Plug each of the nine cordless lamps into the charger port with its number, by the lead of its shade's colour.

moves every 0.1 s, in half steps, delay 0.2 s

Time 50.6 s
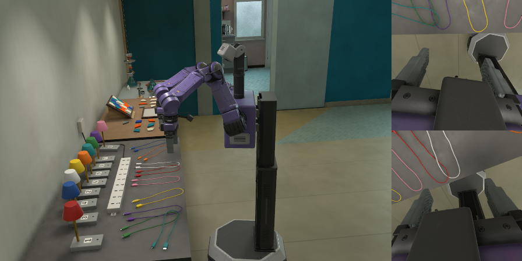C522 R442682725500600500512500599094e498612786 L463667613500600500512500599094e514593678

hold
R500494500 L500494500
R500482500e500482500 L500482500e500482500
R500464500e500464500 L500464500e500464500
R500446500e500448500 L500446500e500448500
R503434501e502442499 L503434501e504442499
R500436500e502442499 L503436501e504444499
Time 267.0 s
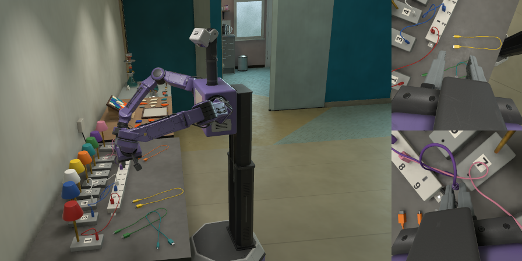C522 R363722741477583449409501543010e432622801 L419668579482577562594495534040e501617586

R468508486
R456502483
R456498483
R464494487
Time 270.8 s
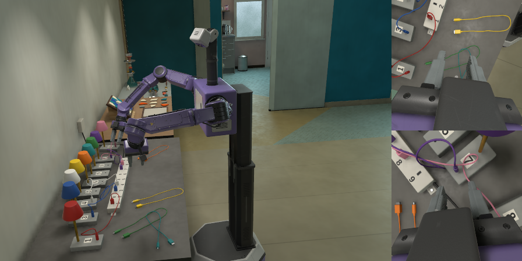C522 R360710751477582448409500541040e435619806 L426670582484591539596506526040e514616584

R527386573500474494500 L494526551454504501500
R531396584500468494500 L487524560453502504500
R534410598498466494500 L482522565453502506500
R538428610496466495500 L480520570455500505500
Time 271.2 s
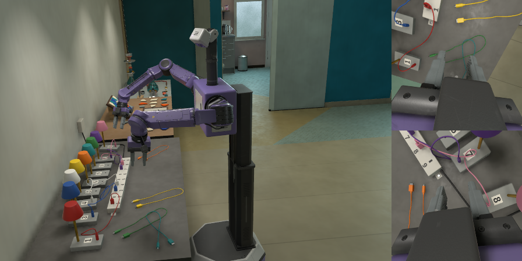C522 R364691762484583446405502530040e444610814 L426674589485598515597512520040e519618583

R539444620494466496500 L478518571460498506500
R537452625492468496500 L482514559468498505500
R533454626490472497500 L487510543478500503500
R526450622489476498500 L493506523488500502500
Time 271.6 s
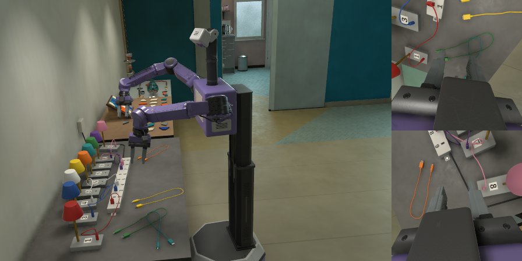C522 R371679779497582443401505512040e451610823 L423677600482598490597520517040e514610586

R519446610489480499500
R512452585492486501500
R506464559494492502500
R503480533
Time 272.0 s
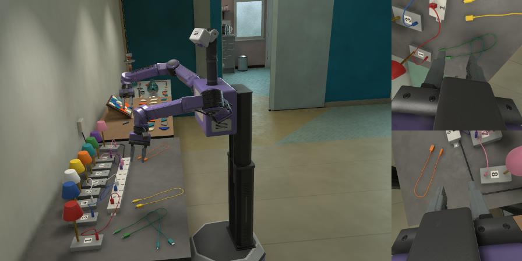C522 R375671799505578438400506499040e454613827 L422678605481596482596522515040e510605589

hold
hold
R500498500
hold
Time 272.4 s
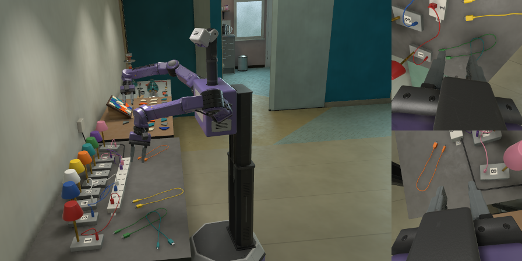C522 R375668805506577436400505496040e454614828 L422678605481596482596522515040e510605589

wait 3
B499500493
B496500482
B493500467
R504500505 L499498504 B491500455
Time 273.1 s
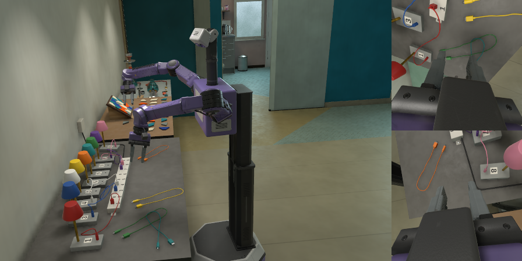C522 R377668807505577437400505498040e457614829 L420678606480597483597522513040e508605590

R505500507 L500496506 B489501443
R505500507 B486501434
B484501427
B484501423
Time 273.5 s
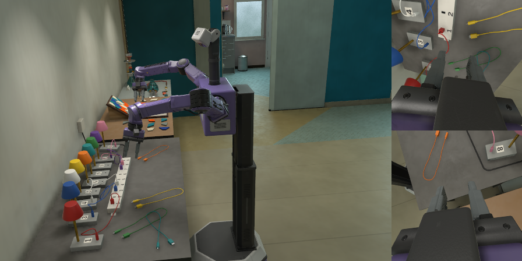C522 R397668830495577436401505513040e479614839 L408678625478597486598522498040e493604595

L502498499 B484501419
L500500500 B483501419
R500500500 B483501421
B485501426
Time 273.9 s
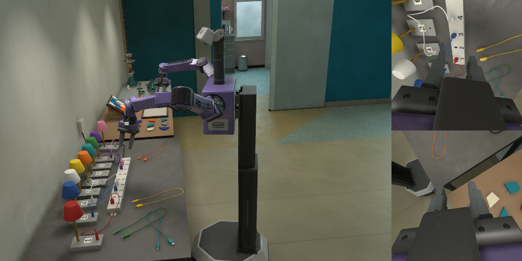C522 R428668854483577439406505533040e505614846 L399678651476597490595522480040e478604603

B486501433
B488501442
R497500497 B490501453
L499500496 B493500465
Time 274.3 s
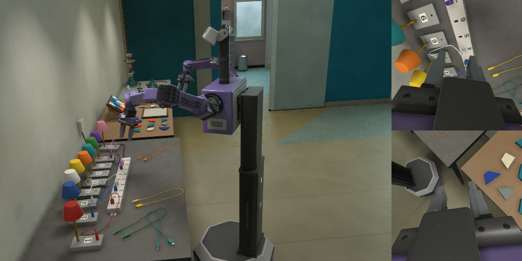C522 R465668872471577443414505551040e540614848 L394678679474596495589522460040e461604617

R495500498 B495500479
L499502496 B498500491
R495500498 L499502496e501510491
L499502496
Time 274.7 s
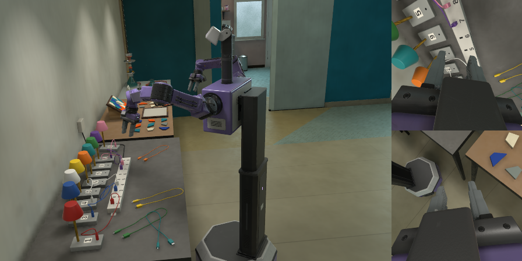C522 R481668877465577446419505559040e557614846 L394678691474596498585522453040e454604625

hold
hold
hold
L507502514496500506500
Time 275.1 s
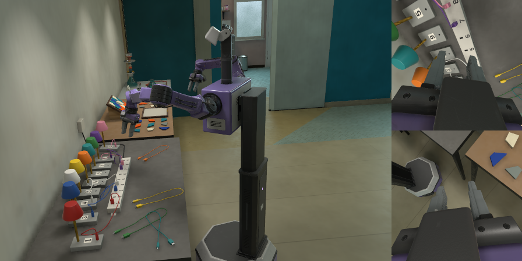C522 R481668877466577446419505559040e557614846 L394678691474597498585522453040e453606624

L511508532489498512500
L518514557481498519500
L525520578475496526500
L528528594470496529500e466434653
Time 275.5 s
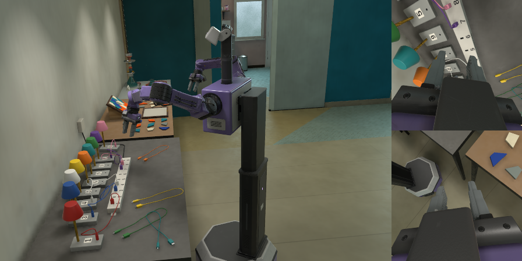C522 R481667876466577446419505559040e557614846 L395679695469595493584524452040e452601629

L530536600468494530500e469448680
L528548600467494526500e473470698
L525558597465494523500e481496708
L526566593462494513500e489524705
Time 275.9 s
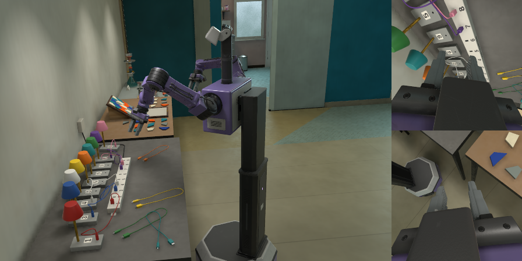C522 R481668877466577446419505559040e557614846 L400684710455586475582529450040e447592657

L526574586460494507500e495552692
L527580577458494500500e501576673
L525586567458494494500e504596651
L524594557460494488500e507612631
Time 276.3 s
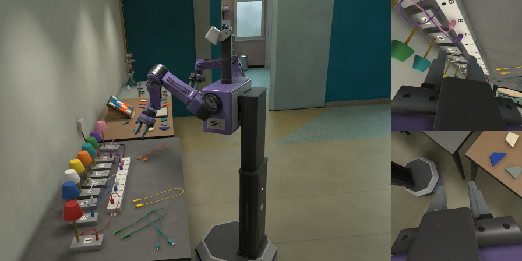C522 R481668877466577446419505559040e557614846 L403696725451575455582522447040e445598690

L521604548464494487500e508626609
L517610536471496489500e511628587
L511608526480498492500e510622564
L507588514490500495500e506592536
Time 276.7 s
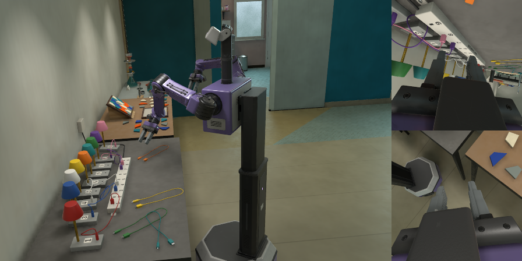C522 R481668877466577446419505559040e557614846 L407712733458566437585505448040e446618710

L504562505495500498500
L500534500
hold
hold
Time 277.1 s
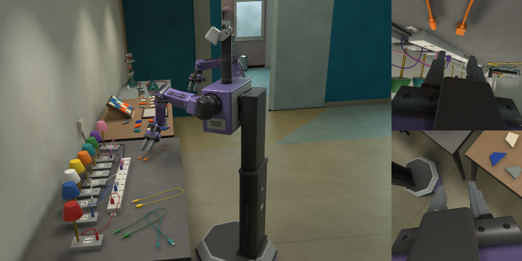C522 R481668877466577446419505559040e557614846 L408724736460563434585500448040e447629715

hold
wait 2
L498518494500502500491
L497538491500504500500
L496552489
